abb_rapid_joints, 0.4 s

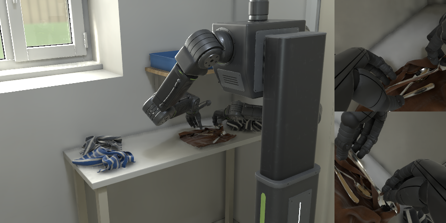R joints -11 18 -29 110 -43 -52 58, 454 -166 851, 42 -16 -89, 89 -10 44, 0, tips 13 45 103, 20 53 106, 6 56 105, -8 36 47, -18 35 43. L joints 39 16 -71 85 24 -44 55, 490 -86 854, -8 -34 -94, -93 37 -5, 26, tips 12 -20 105, 18 -59 105, 3 -59 105, -11 -59 102, -23 -61 92. Torso joints 823. Base. Camera -828 902 1420, 82 -50 -29, -53 -85 -3
T_ROB_R: MoveAbsJ [-10.5,18.5,-29.0,110.3,-42.7,-51.8,57.5], vmax, fine, tool0;
T_ROB_R: g_MoveTo 0.0;
T_ROB_R: Set_thumb [12.6,44.7,103.1];
T_ROB_R: Set_index [19.9,53.3,105.5];
T_ROB_R: Set_middle [5.6,55.5,104.9];
T_ROB_R: Set_ring [-8.3,36.0,47.3];
T_ROB_R: Set_little [-18.2,35.0,43.0];
T_ROB_L: MoveAbsJ [38.6,16.0,-71.3,85.1,23.9,-44.4,54.9], vmax, fine, tool0;
T_ROB_L: g_MoveTo 26.2;
T_ROB_L: Set_thumb [12.3,-20.0,104.6];
T_ROB_L: Set_index [18.0,-58.9,105.2];
T_ROB_L: Set_middle [2.9,-58.7,105.0];
T_ROB_L: Set_ring [-10.9,-58.8,102.5];
T_ROB_L: Set_little [-22.7,-60.6,92.1];
Set_torso [822.8];
Set_base [0.0,0.0,0.0];

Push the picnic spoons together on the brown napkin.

T_ROB_R: Set_thumb [15.4,57.5,97.1];
T_ROB_R: Set_index [18.7,45.7,103.3];
T_ROB_R: Set_middle [4.8,49.9,102.9];
T_ROB_R: Set_ring [-8.4,35.8,47.9];
T_ROB_R: Set_little [-17.9,35.0,42.9];
T_ROB_L: MoveAbsJ [38.5,16.0,-71.3,85.2,24.0,-44.3,54.9], vmax, fine, tool0;
T_ROB_L: g_MoveTo 14.6;
T_ROB_L: Set_thumb [12.3,-26.9,104.6];
T_ROB_L: Set_index [18.0,-53.2,105.2];
T_ROB_L: Set_middle [2.9,-53.7,105.0];
T_ROB_L: Set_ring [-10.9,-51.7,102.5];
T_ROB_L: Set_little [-22.7,-56.6,92.1];
Set_base [0.0,0.1,0.0];
